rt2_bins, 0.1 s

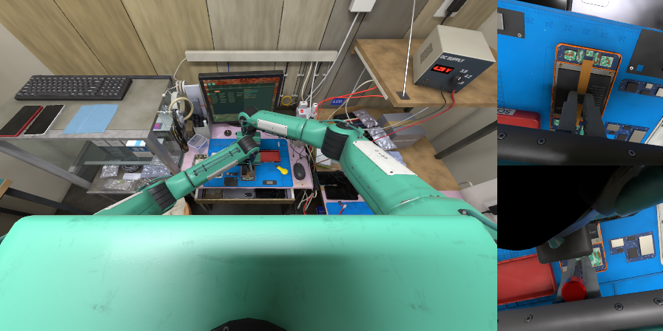R 597 1 56, -25 2 -97, 3 100 1, 6. L 533 3 22, 9 1 -100, 0 100 1, 9. Base. Head 0 60. Camera 121 0 766, 50 0 -87, 0 -100 0

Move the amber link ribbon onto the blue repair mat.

0 128 128 128 128 128 128 255 128 128 129 128 128 128 243 128 128 128 128 128
